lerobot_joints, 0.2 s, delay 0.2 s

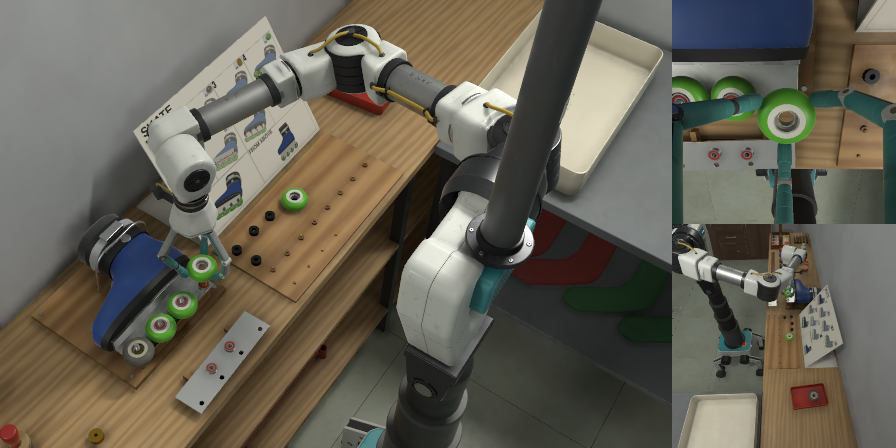R joints 78 21 -91 87 -102 84 7, 497 27 118, 0 1 -100, -51 -86 -1, 52, tips 0 -30 199, 29 17 199, -29 17 199. Torso joints 443. Base. Camera -178 689 1487, 30 -52 -80, -84 -55 4
{"j1.pos": 78.0, "j2.pos": 21.1, "j3.pos": -90.8, "j4.pos": 87.0, "j5.pos": -101.5, "j6.pos": 83.8, "j7.pos": 7.3, "grip.pos": 30, "thumb_x.pos": 0.0, "thumb_y.pos": -29.6, "thumb_z.pos": 199.0, "index_x.pos": 29.0, "index_y.pos": 17.3, "index_z.pos": 199.2, "middle_x.pos": -28.9, "middle_y.pos": 17.4, "middle_z.pos": 199.3, "t1.pos": 443.0, "forward.pos": 0.0, "left.pos": 0.0, "turn_left.pos": 0.0}

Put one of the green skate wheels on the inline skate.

{"j1.pos": 77.3, "j2.pos": 20.4, "j3.pos": -91.2, "j4.pos": 85.7, "j5.pos": -101.9, "j6.pos": 83.5, "j7.pos": 6.9, "grip.pos": 21, "thumb_x.pos": 0.0, "thumb_y.pos": -19.7, "thumb_z.pos": 197.0, "index_x.pos": 14.1, "index_y.pos": 9.9, "index_z.pos": 196.1, "middle_x.pos": -13.9, "middle_y.pos": 9.3, "middle_z.pos": 195.4, "t1.pos": 443.0, "forward.pos": 0.0, "left.pos": 0.1, "turn_left.pos": 0.0}
